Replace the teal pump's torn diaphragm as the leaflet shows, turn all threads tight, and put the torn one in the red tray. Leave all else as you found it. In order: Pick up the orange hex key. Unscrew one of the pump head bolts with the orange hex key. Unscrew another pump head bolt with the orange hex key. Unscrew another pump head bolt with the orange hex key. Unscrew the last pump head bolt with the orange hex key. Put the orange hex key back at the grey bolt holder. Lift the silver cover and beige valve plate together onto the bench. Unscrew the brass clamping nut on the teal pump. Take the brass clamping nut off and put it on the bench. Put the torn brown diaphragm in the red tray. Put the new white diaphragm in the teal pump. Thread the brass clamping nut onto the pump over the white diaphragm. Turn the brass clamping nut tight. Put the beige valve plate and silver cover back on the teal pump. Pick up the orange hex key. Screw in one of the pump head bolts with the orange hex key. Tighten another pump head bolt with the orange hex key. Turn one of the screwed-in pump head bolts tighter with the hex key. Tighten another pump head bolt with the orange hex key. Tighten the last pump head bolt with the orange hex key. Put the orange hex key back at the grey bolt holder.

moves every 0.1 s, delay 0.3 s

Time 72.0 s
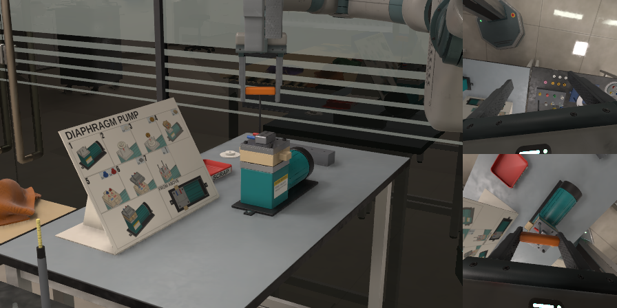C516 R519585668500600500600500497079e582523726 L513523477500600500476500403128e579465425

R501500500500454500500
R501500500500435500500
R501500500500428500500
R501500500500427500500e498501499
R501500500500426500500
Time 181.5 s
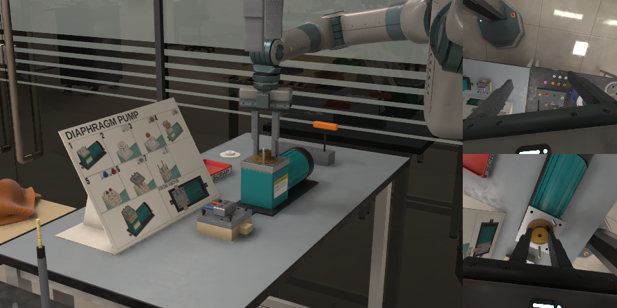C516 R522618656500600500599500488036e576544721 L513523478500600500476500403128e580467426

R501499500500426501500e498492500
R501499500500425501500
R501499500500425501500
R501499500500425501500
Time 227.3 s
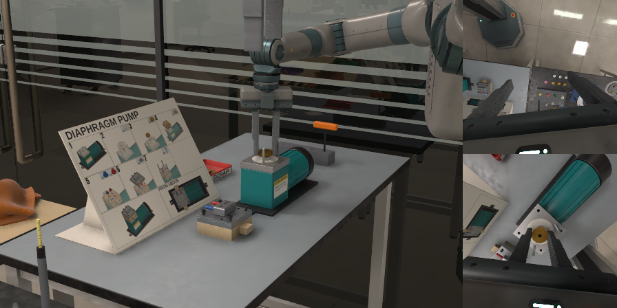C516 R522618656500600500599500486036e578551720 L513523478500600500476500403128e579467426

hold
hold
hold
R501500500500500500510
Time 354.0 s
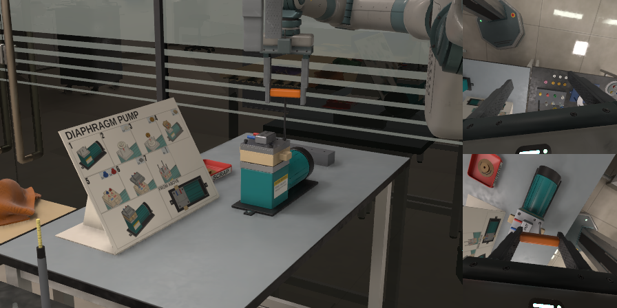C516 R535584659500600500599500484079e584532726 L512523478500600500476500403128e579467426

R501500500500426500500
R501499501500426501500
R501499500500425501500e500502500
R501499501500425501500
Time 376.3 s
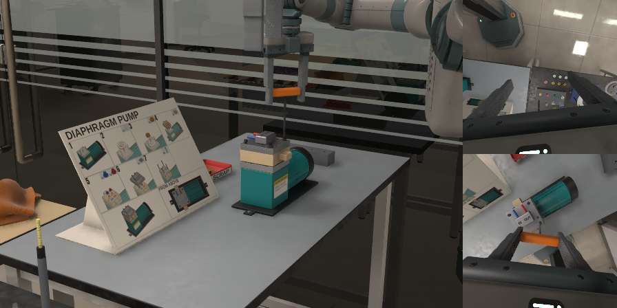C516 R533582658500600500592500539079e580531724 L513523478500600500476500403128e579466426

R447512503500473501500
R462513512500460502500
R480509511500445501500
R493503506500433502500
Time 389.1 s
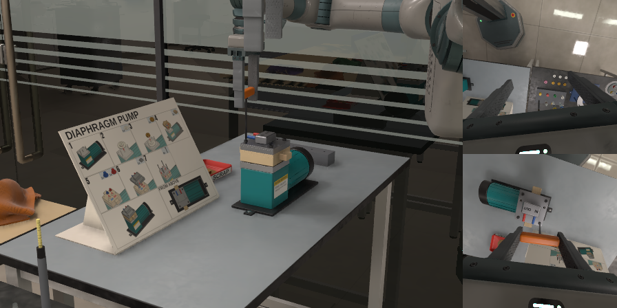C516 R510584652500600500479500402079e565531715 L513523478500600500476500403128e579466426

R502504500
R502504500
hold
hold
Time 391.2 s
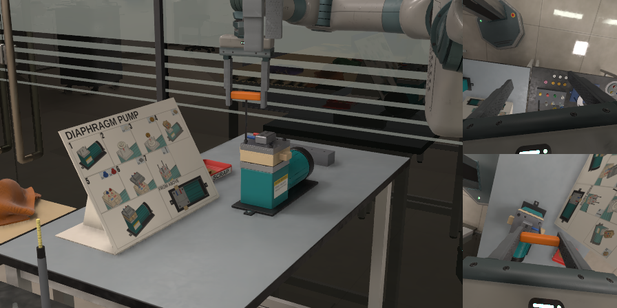C516 R510585653500600500412500547079e566532715 L513523478500600500476500403128e579466426

R502501500500575500500
R501501500499575500500
R501501500499575500500
R501501500499575500500
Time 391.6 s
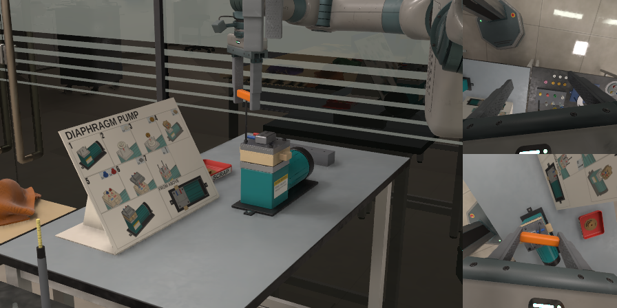C516 R510585653500600500474500597079e565532715 L513523478500600500476500403128e579466426

R501501500500574500500e500500500
R501501500500574500500
R501501500500574500500
R501501500500575500500
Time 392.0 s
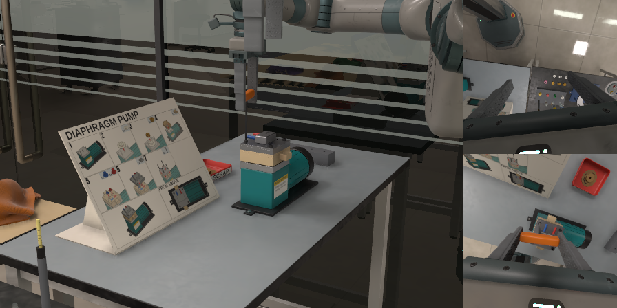C516 R510585653500600500553500585079e565533715 L513523478500600500476500403128e579466426

R501501500499575500500
R501500500499571500500
R501497500499552500500e500499500
R501494500500526500500
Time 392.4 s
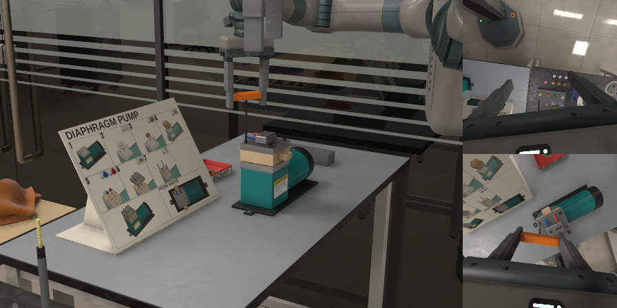C516 R510585652500600501598500519079e565533715 L513523478500600500476500403128e579466426

R501494500500489500500
R502494500500458500500
R502497500500438501500
R502498500500429501500
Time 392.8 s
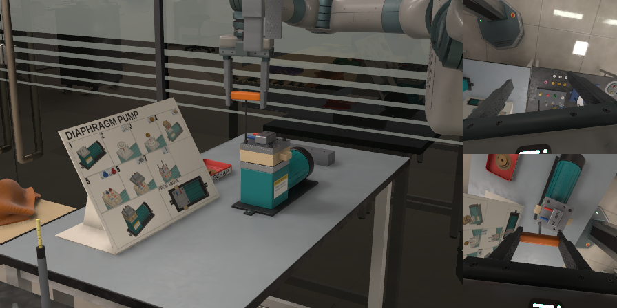C516 R510585653500600500594500467079e565533715 L512523478500600500476500403128e579466425

R501499501500427501500
R501499501500426500500
R501499501500426500500e499496500
R501499501500426500500
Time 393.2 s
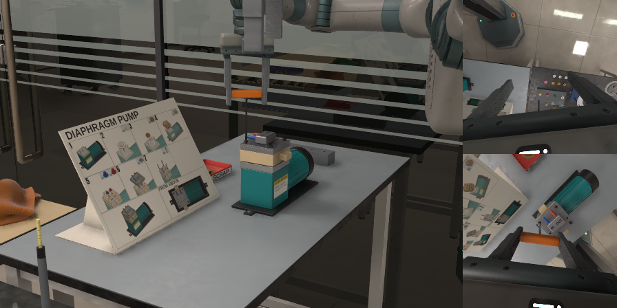C516 R510584652500600500595500530079e565533715 L513523478500600500476500403128e579466425

R501499501500426501500
R502498501500425501500
R502499500500425500500
R502500500501425500500
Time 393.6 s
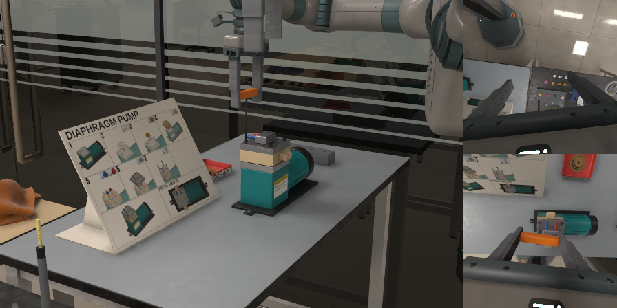C516 R510584652500600500544500590079e565532715 L512523478500600500476500403128e579467426

R501500500501426500500
R501500501500426500500
R501499501500425500500e500498500
R501499501500425500500
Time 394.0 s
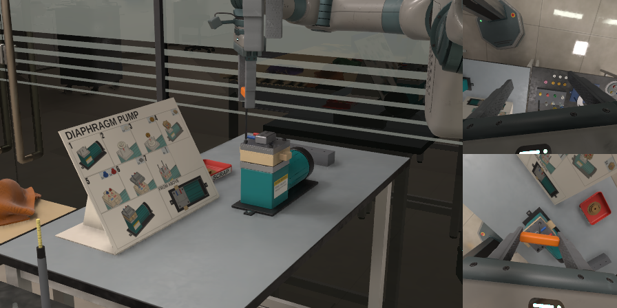C516 R510584653500600500464500593079e565532715 L513523478500600500476500403128e579466426

R501498500500425500500
R501499500500426500500
R501499500500426500500
R501499500500425500500
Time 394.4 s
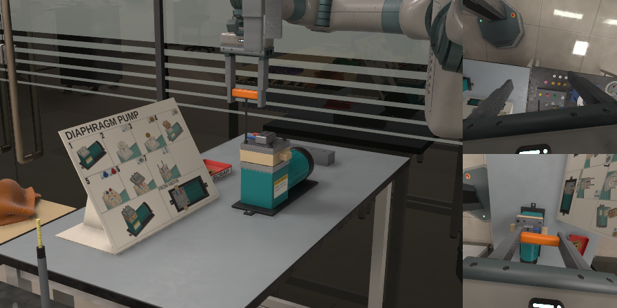C516 R510584653500600500407500537079e566532715 L512523478500600500476500403128e579466426

R501499501501425500500
R501499501501425500500e499497500
R501499500500425500500
R501499500500425500500
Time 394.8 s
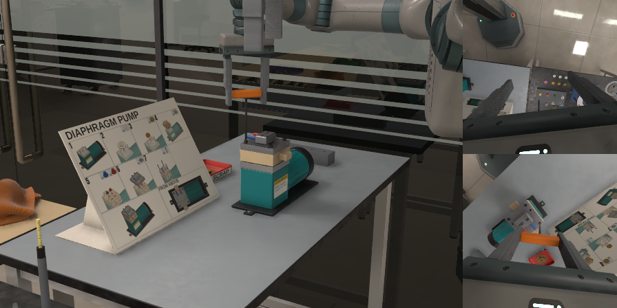C516 R510584652500600500410500457079e565532715 L512523478500600500476500403128e579466426

R502499500500426500500
R502500500500429500500
R502501500500448500500
R501503500
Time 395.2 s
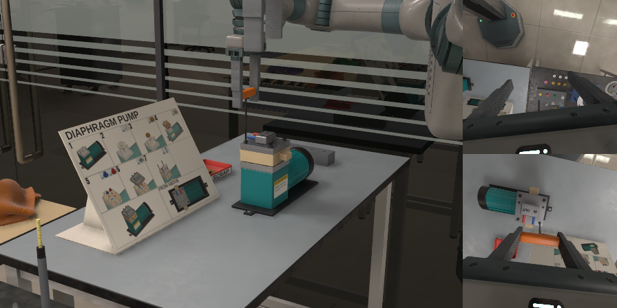C516 R509584652500600500471500404079e565532715 L513523478500600500476500403128e579467426

R501504501
R501504501
R502503500500499501500
hold
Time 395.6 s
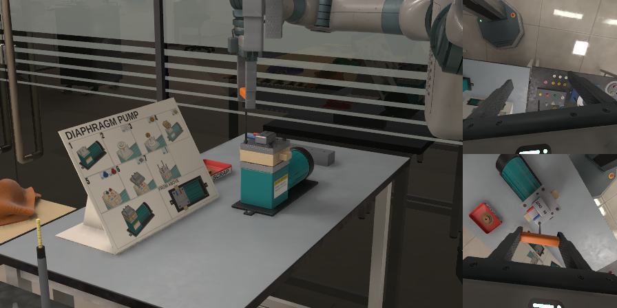C516 R510584652500600500524500403079e565533715 L513523478500600500476500403128e579467426

hold
hold
hold
R501500501499523500500
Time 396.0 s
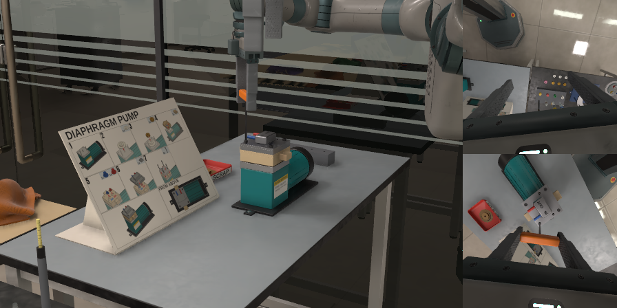C516 R510585652499600501526501403079e565533715 L513523478500600500476500403128e579467426

R501500501499545500500
R501501501499565500500
R501500501499572500500
R501500500500574500500
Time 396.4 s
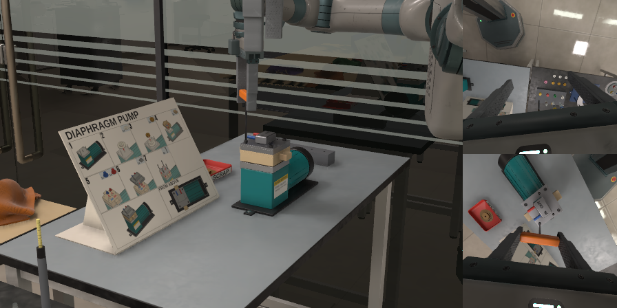C516 R510585652499600500516501401079e566533715 L513523478500600500476500403128e579467426

R501501500500575500500
R501501500500575500500e498498499
R501501501499575500500
R501501501499575500500
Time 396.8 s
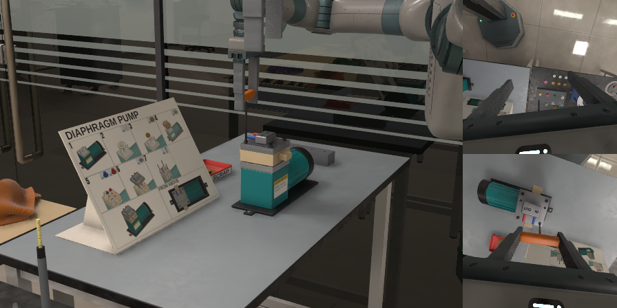C516 R510585653499600500443500418079e565534715 L513523478500600500476500403128e579467426

R501500501499574501500
R502501500499574501500
R502501500500574501500
R502500500500575500500
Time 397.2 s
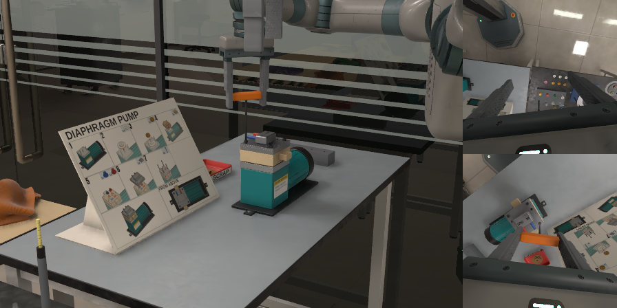C516 R510585653500600500401500487079e565533715 L513523478500600500476500403128e580467426

R501500500499575500500
R501500500499575500500
R501501500499575500500
R501501500499575500500e500500500
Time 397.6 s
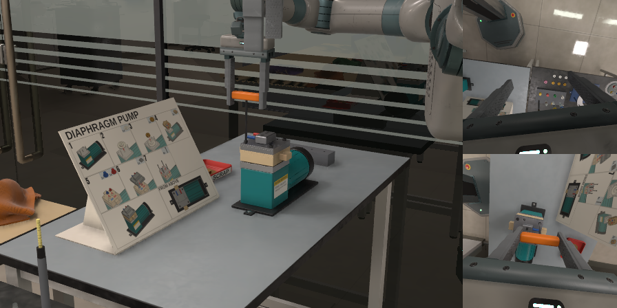C516 R510585653500600501423499563079e565534715 L513523478500600500476500403128e580467426

R501501500499575500500
R501501500500574500500
R501500500500574500500
R501500500500574500500
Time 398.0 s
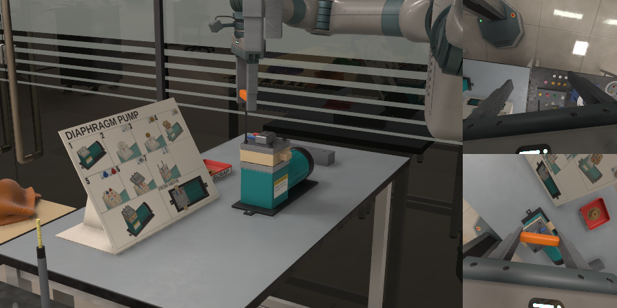C516 R510585653500600500494500600079e565534715 L513523478500600500476500403128e580467426

R501501500500575501500
R501501500500575501500
R501501500500575501500e500500500
R501501500499574500500
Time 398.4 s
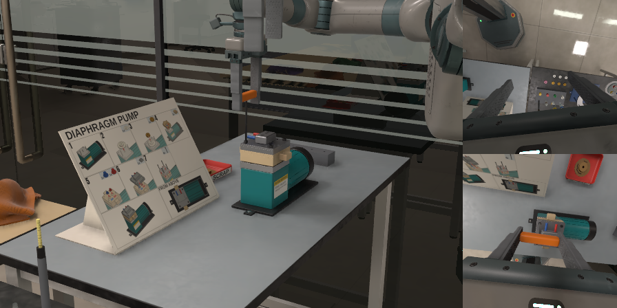C516 R510585653500600500569500573079e565535715 L512523478500600500476500403128e579467426

R501500500499571500500
R501497500499552500500
R501494500500526500500
R501494500500489500500
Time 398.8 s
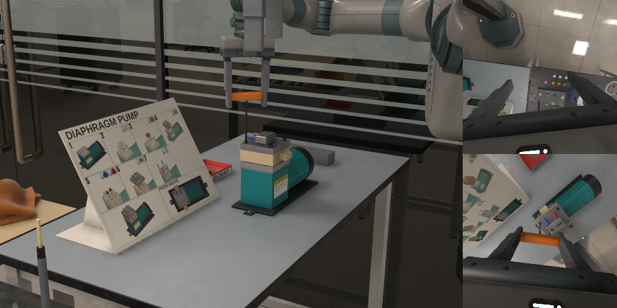C516 R510585652500600501600500499079e565534715 L513523478500600500476500403128e579467426

R501494500500458500500
R502497500500438501500
R502498501500429500500
R502499501500427500500
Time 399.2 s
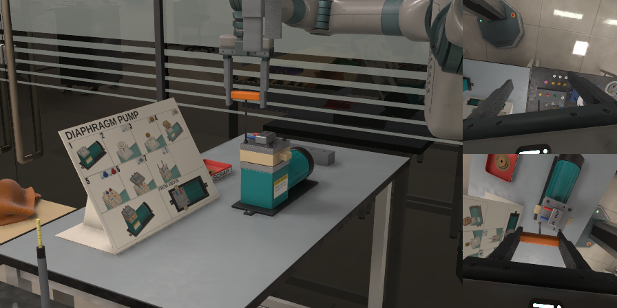C516 R510584652500600500597500475079e565534714 L512523478500600500476500403128e579467426

R501499501500426500500e500499500
R501500500500426500500
R501499500500426501500
R502499501500426501500
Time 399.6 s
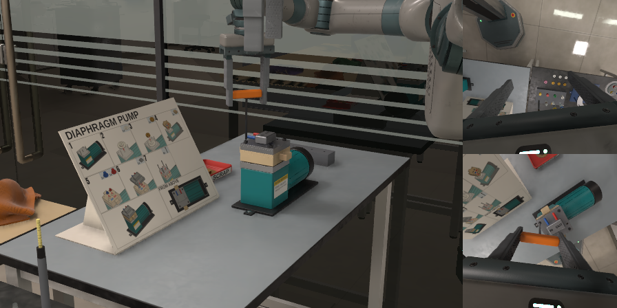C516 R510584652500600500587500549079e565534714 L513523478500600500476500403128e579467426

R502499501500425501500
R501499501500425500500
R501499501501425500500
R501499500501426500500e498498499
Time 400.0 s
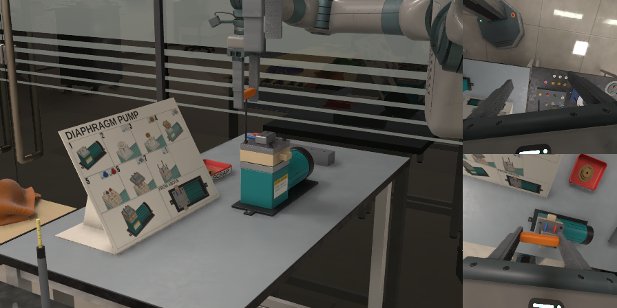C516 R510584652500600500524500597079e565534715 L513523478500600500476500403128e579466426

R501499500500426500500
R501499500500425500500
R501499501500425500500
R501499501500425500500
